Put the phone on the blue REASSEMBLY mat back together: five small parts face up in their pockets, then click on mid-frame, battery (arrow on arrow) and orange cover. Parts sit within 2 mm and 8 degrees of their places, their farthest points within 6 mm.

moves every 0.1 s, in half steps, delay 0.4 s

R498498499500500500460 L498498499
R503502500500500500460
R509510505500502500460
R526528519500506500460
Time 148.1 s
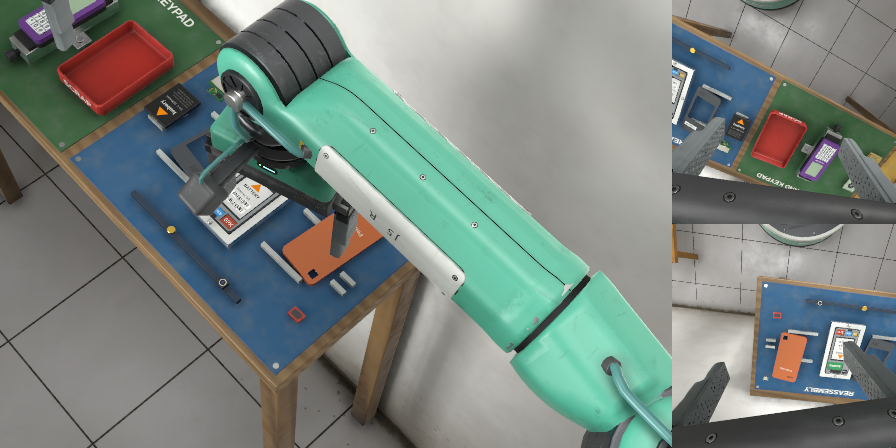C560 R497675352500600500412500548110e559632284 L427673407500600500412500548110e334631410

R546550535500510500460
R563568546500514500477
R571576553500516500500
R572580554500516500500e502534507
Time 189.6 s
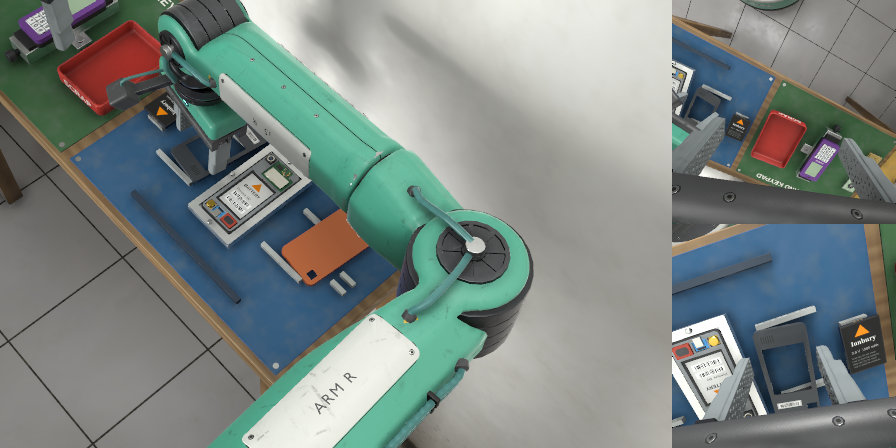C560 R470722402490599505439490579061e534659327 L427673407500600500412500548110e334632410

hold
R498504499
R498510499
R498514499
R498514499
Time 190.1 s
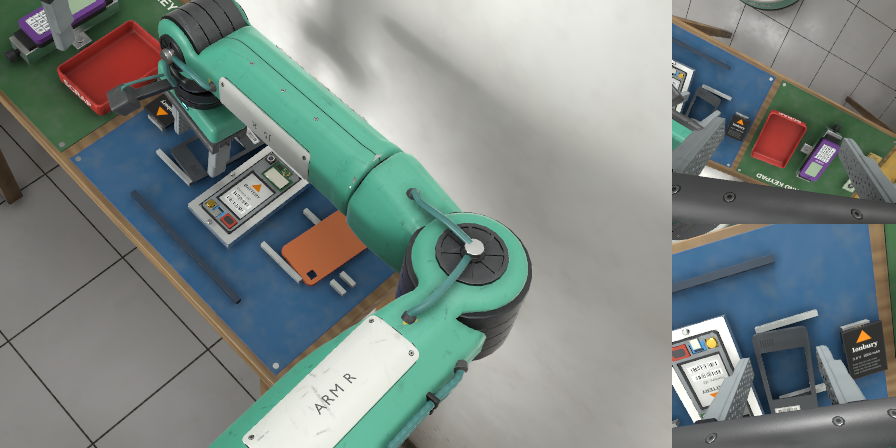C560 R470723402490599504438490578061e534660327 L427673407500600500412500548110e334632410

R500510497
R500504497
hold
R501500498
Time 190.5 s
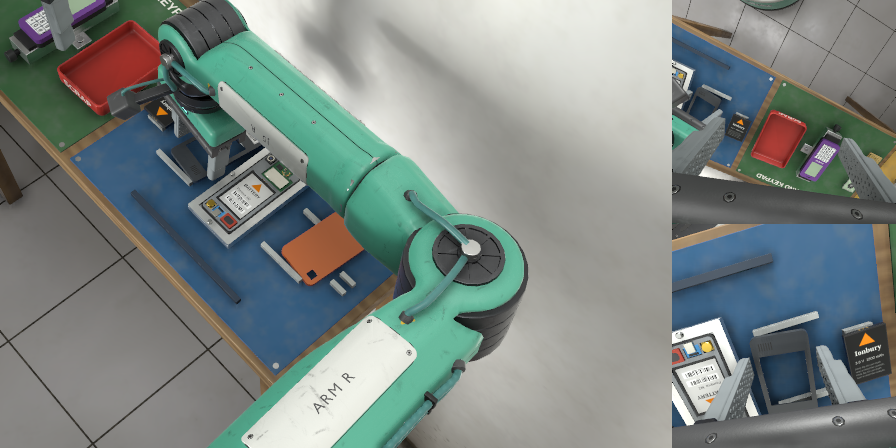C560 R470726402490599505438490578061e533661328 L427673407500600500412500548110e334632410

hold
hold
R500498497500500500487
hold
hold
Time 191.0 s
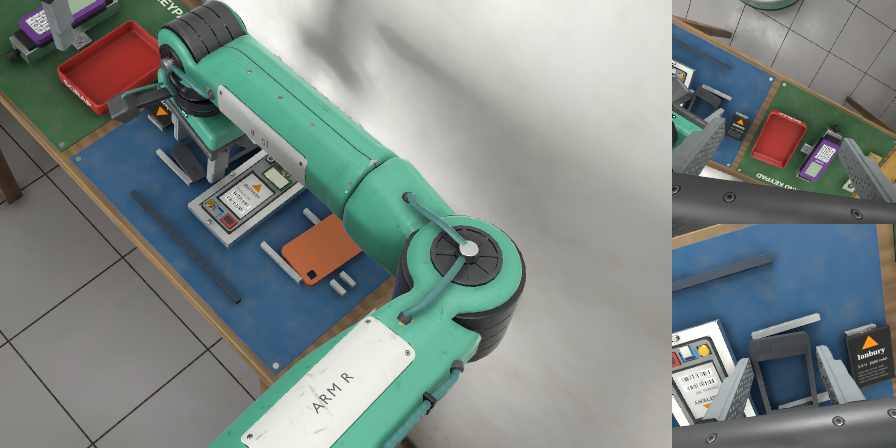C560 R470727403490599504438490578061e533662328 L427673407500600500412500548110e334632410

hold
R501496498500500500493
R501488498500500500504
R501480496
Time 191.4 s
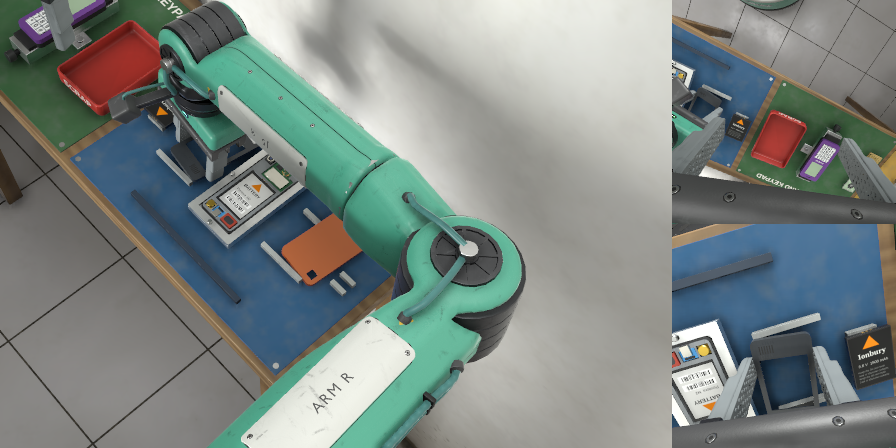C560 R470727402490599504438490578055e533662328 L427673407500600500412500548110e334632410

R507472485500498497500
R516468471499496494500
R533478444498492490500e533472470
R548494423495488488500
R544508430496488489500
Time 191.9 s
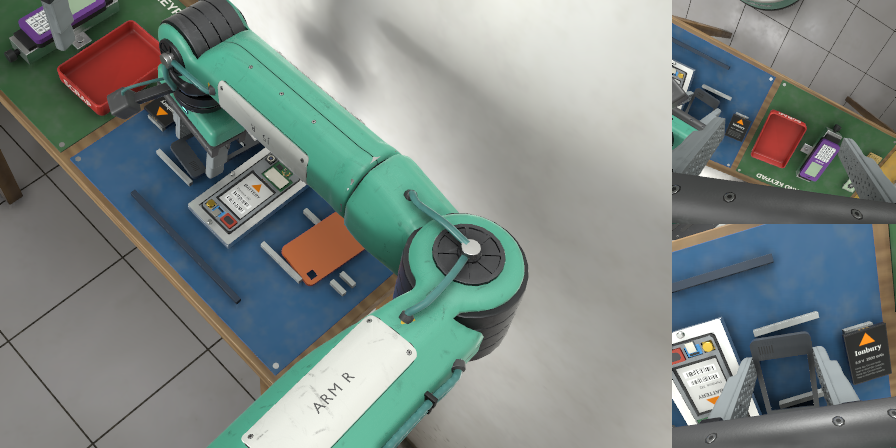C560 R470724402490599504438491578055e533661328 L427673407500600500412500548110e334632410

R532516449496492492500
R516516471
R505508491
R500504497
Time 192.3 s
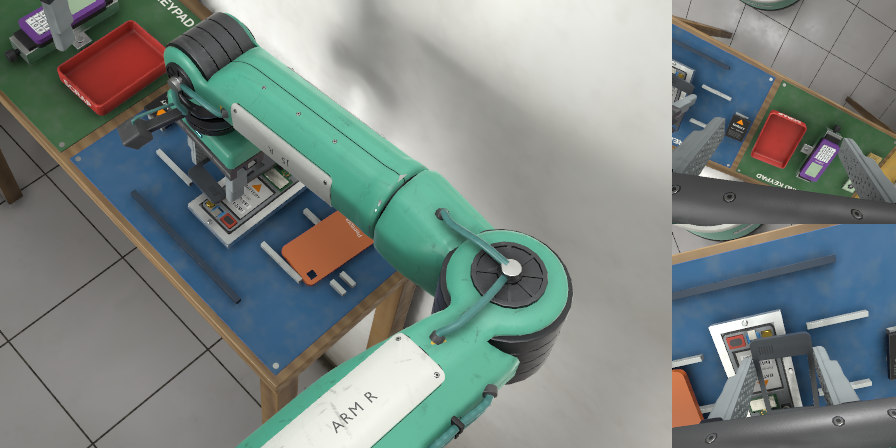C560 R478721390497600502432497574055e540655321 L427673407500600500412500548110e334632410

hold
hold
hold
R498500499500498500500
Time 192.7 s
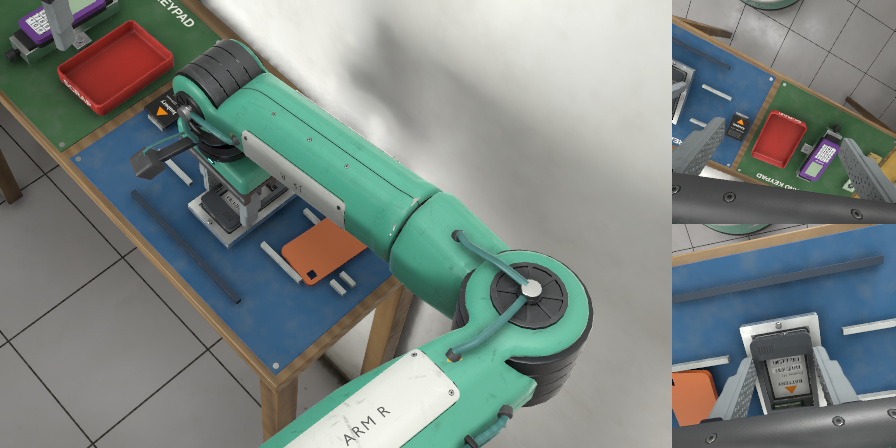C560 R481724385500600500431500572055e543656317 L427673407500600500412500548110e334632410

R498502499
R500502497
R500502497
R500504497
R500504497
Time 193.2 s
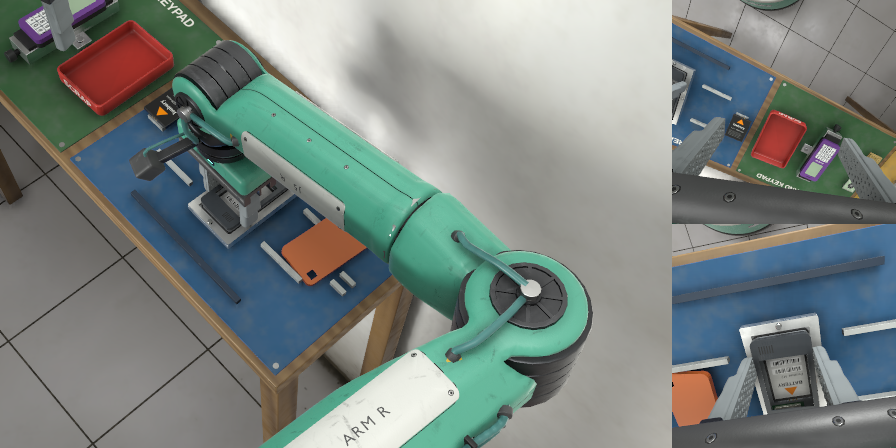C560 R481724385500600500430500572055e543656317 L427673407500600500412500548110e334632410

R500506500
R500508500
R500510497
R500514497
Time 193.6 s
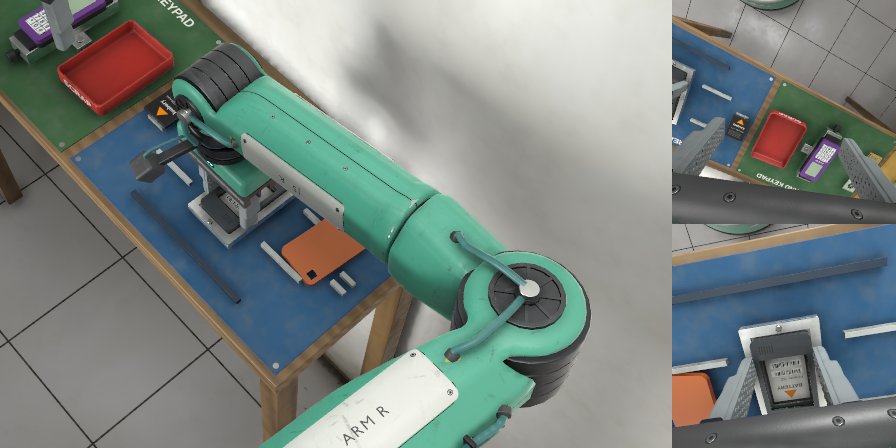C560 R481725384500600500430500571055e543657317 L427673407500600500412500548110e334632410

hold
hold
R500506497
R500502497
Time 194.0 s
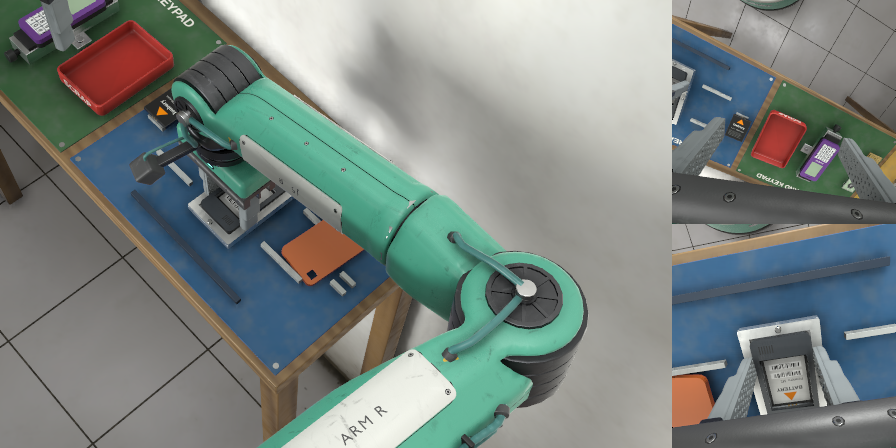C560 R481726385500600500430500571055e543657317 L427673407500600500412500548110e334632410

R500500497
R500500497499500502510
R500500497499500502507
R500500497500500500500
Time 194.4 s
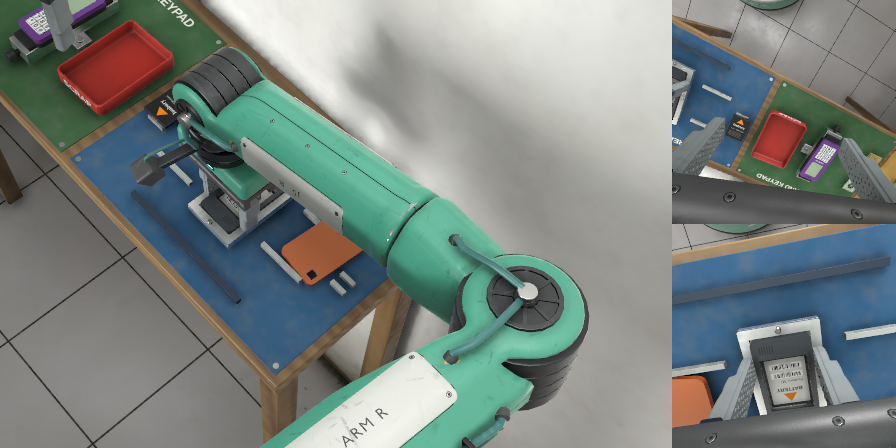C560 R481726384500600501430499571055e543657317 L427673407500600500412500548110e334632410

hold
hold
R501490498
R500482500500500500493
